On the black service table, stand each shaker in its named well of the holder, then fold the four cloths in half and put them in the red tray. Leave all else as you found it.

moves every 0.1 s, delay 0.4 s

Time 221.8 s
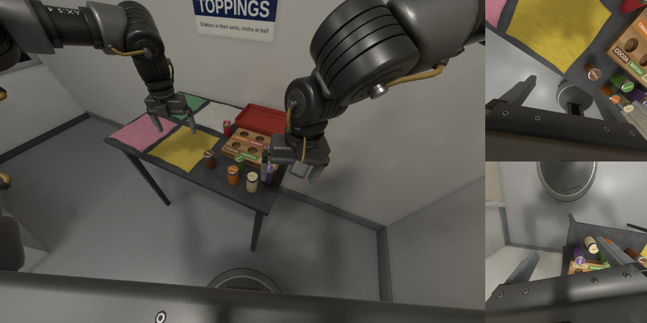C549 R530587310500600500400500506110e589498306 L442593365500600500600500494110e405509317 E504549

hold
E508499
E529496
E559493
E591489
E619486
E638483
E649481
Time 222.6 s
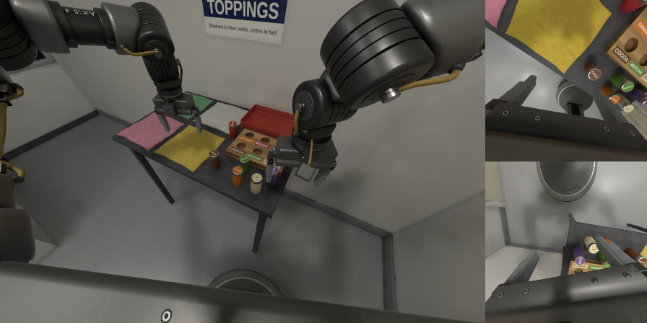C548 R538588306500600500401500517110e596498296 L457593370500600500599500483110e415509327 E510548

E648482
E636483
E614486
E584490
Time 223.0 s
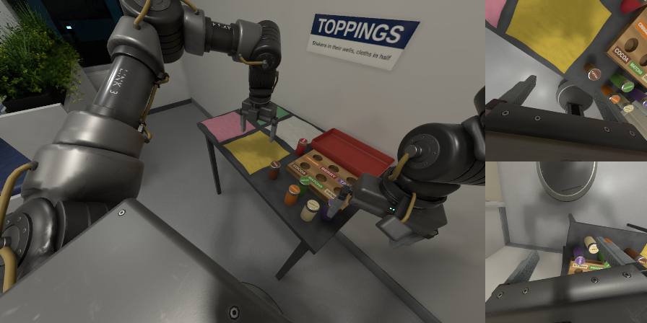C544 R573589274500600500425500567110e617500234 L539595371500600500574500433110e480510357 E542544

E550494
hold
hold
hold
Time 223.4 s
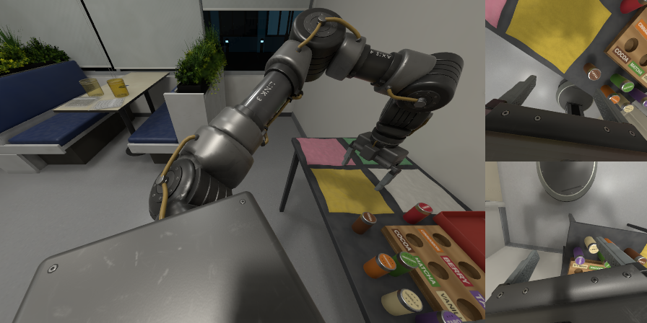C540 R586590228500600500473500596110e602501171 L609596328500600500527500404110e552512348 E574540

hold
hold
hold
hold
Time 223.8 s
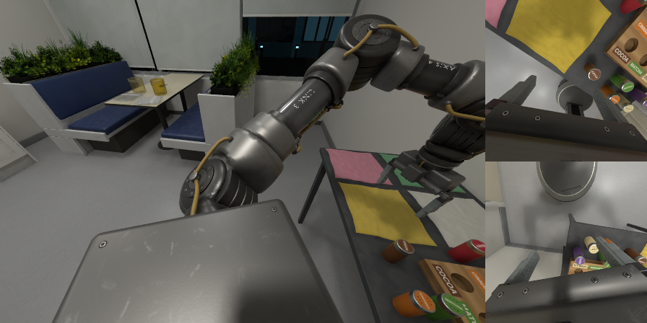C540 R586591223500600500478500597110e598501166 L614596323500600500522500403110e558512345 E577540

B500500504
B501500512
B502500521
B503500529
R500500502 L499500502 B503500537
B504500544
L499500501 B505500551
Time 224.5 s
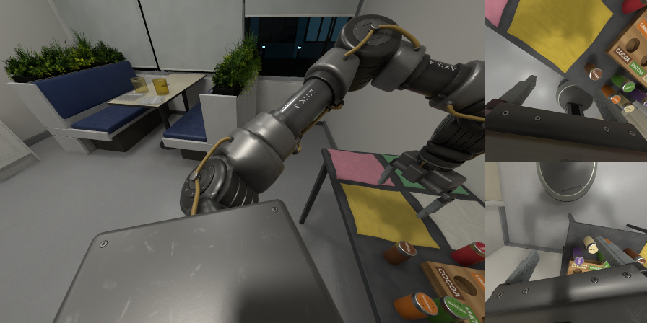C540 R586591224500600500478500597110e599501167 L614596323500600500522500402110e557512346 E577540

B505500557
B505500563
B506500568
B507500572
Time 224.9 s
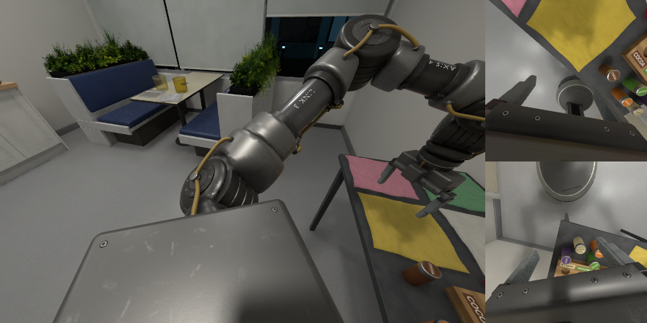C540 R586591224500600500478500597110e599501166 L614596323500600500522500403110e558512346 E577540

B507501576
R500500501 L499500501 B507501578
B507501580
B507501581
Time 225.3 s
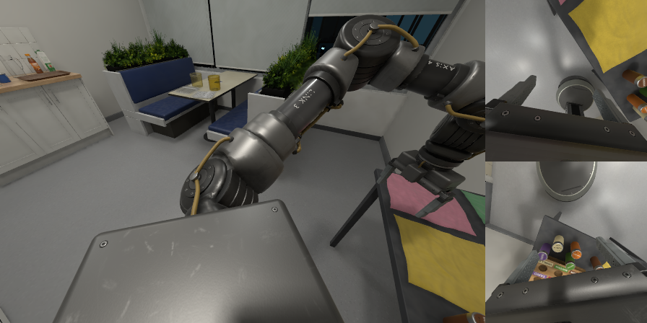C540 R586591224500600500478500597110e601501169 L614596323500600500522500403110e554512348 E577540

B507501581
B507501581
B507501579
B507501576
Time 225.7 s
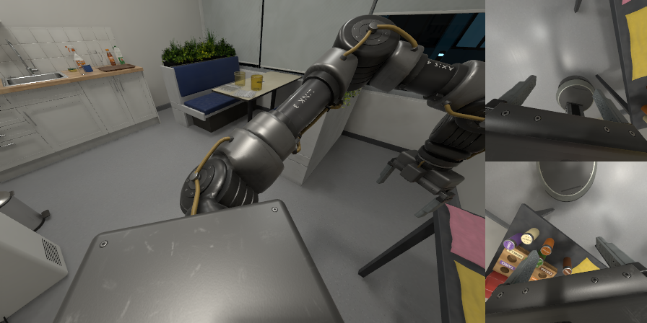C540 R586591224500600500478500597110e598501166 L613596323500600500522500403110e557512346 E577540

B506501571
L500499499 B506501568
B505501563
B505501557
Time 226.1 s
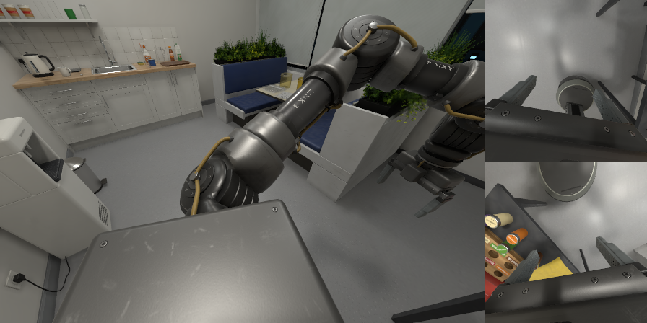C540 R586591224500600500478500597110e598501166 L613596323500600500522500403110e557512346 E577540

B505501551
L500500499 B504501543
R500500498 B503501536
B502500529
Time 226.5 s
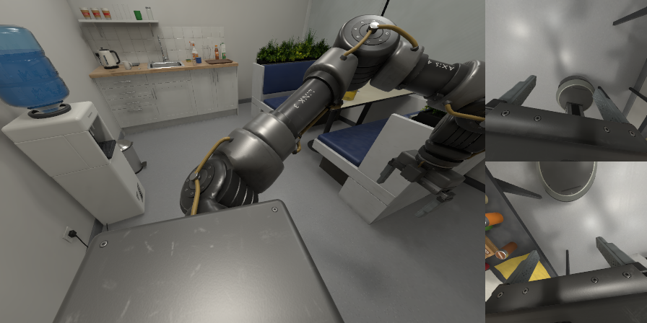C540 R586591224500600500478500597110e600501168 L613596323500600500522500402110e555512347 E577540

L500499499 B502500521
B501500513
L501500498
R500500499 B505500501
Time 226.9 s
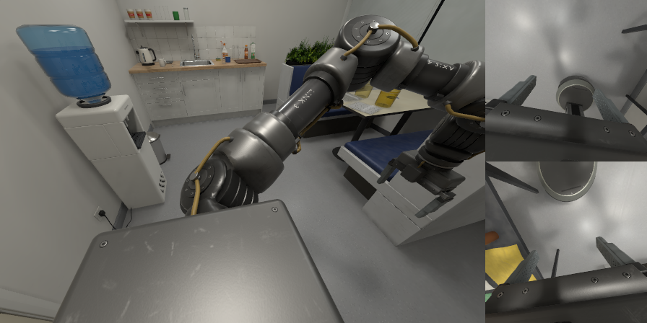C540 R586591224500600500478500597110e599501167 L614596323500600500522500403110e556512346 E577540

B513500500
B523500499
B531500498
B539500498
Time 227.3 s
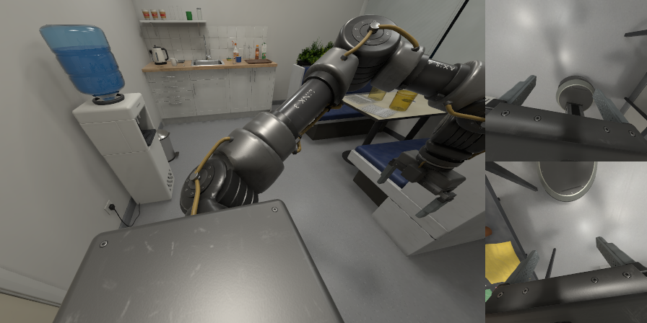C540 R586591224500600500478500597110e599501166 L614596322500600500522500402110e558512345 E577540

B547500498
B553500498
B557500499
B561500499
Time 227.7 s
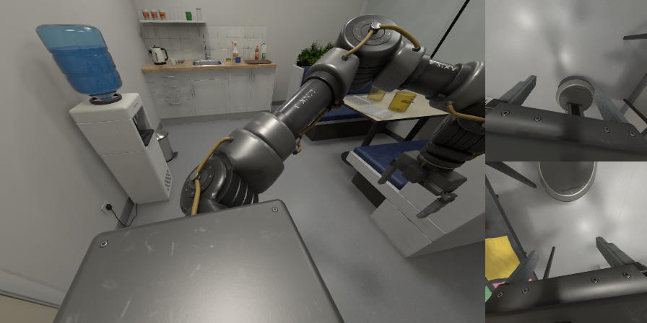C540 R586591223500600500478500597110e601501166 L614596322500600500522500402110e561512346 E577540

B565500500
B568500500
B569500500
B568500500
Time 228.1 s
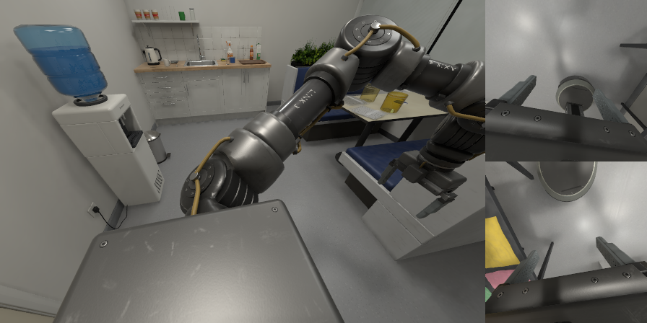C540 R586591224500600500478500597110e602501167 L614596322500600500522500402110e561512346 E577540

B567500501
B564500501
B559500501
B555500500
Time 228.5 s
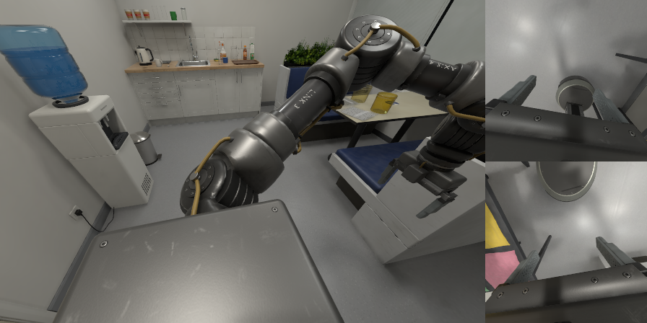C540 R585591224500600500478500597110e602501167 L614596322500600500522500403110e561512346 E577540

B548500500
B543500500
B535500500
B527500500
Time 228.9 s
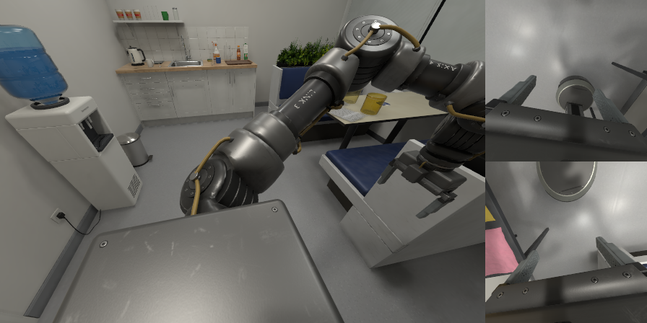C540 R585591223500600500478500597110e601501166 L614596322500600500522500403110e560512346 E577540

B518500501
B508500501
B502500499
B500500495
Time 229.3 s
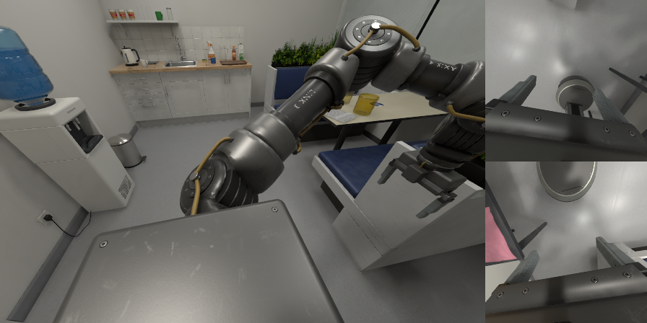C540 R585591223500600500478500597110e598501166 L614596322500600500522500403110e557512345 E577540

L499499500 B500500489
B501500482
B502500475
L501500499 B502500468
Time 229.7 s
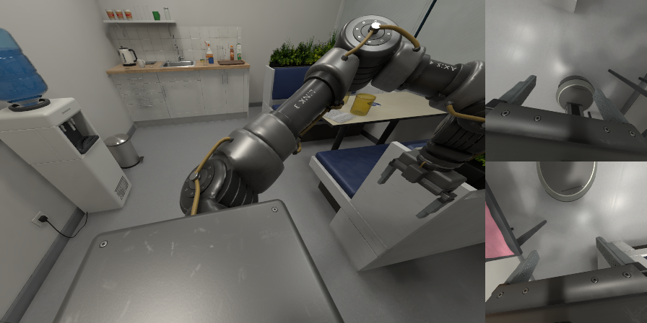C540 R586591224500600500478500597110e598501165 L614596322500600500522500403110e558512345 E577540

B502500462
R499499498 L500499498 B503500456
B503500451
B504500446
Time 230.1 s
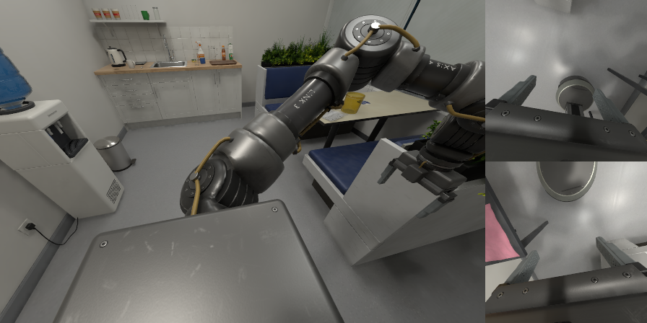C540 R585591223500600500478500597110e598501164 L614596323500600500522500403110e559512344 E577540

B504500442
B504500437
B504500432
B504500429
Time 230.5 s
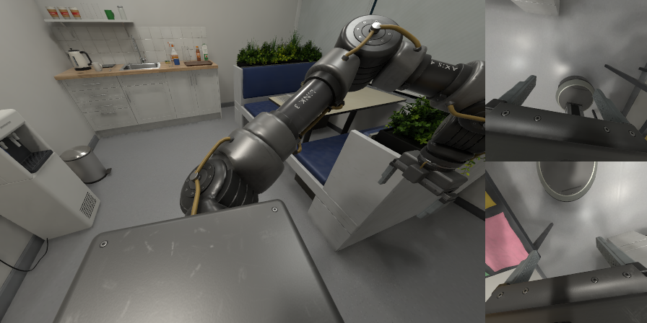C540 R585591223500600500478500597110e598501165 L614596322500600500522500402110e558512345 E577540

R500500499 L500500499 B505500426
L500500499 B505500424
B505500421
B505500419
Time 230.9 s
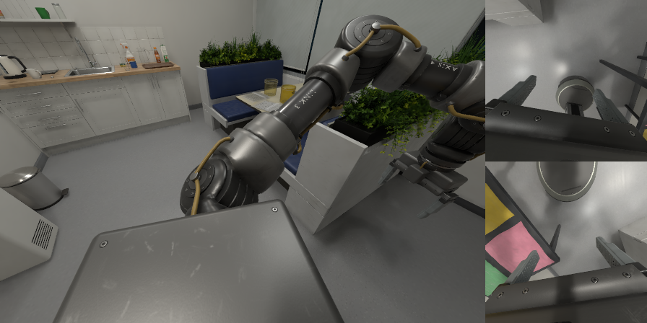C540 R585591223500600500478500597110e598501165 L614596322500600500522500403110e558512345 E577540

B505500418
L500499499 B505500416
B506500415
B506500416
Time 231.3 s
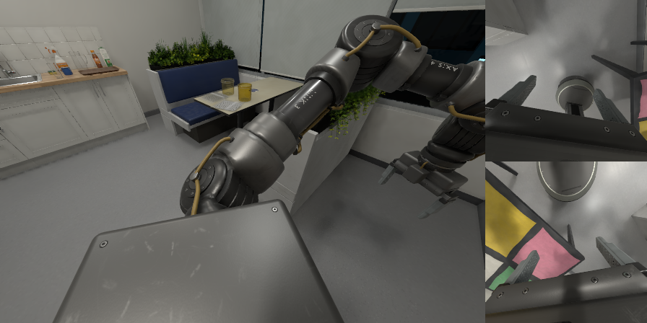C540 R585591223500600500478500597110e598501165 L614596322500600500522500403110e558512345 E577540

B505500417
B505500417
B505500419
B505500421
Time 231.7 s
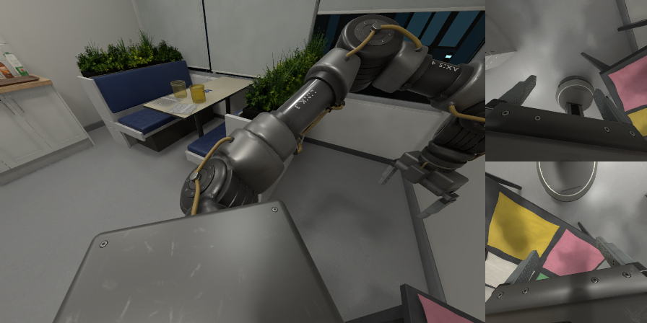C540 R585591223500600500478500597110e597501162 L614596322500600500522500403110e562512343 E577540

B505500424
B505500427
B505500432
B504500435
